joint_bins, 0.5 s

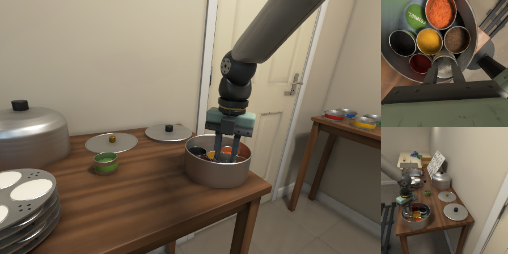R joints -25 12 -22 125 7 44 49, 428 37 73, 0 0 -100, -77 -64 0, 29. Torso joints 433. Camera 96 353 306, 80 -50 -33, -50 -86 7

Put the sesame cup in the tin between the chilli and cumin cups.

131 138 130 132 134 115 122 75 128
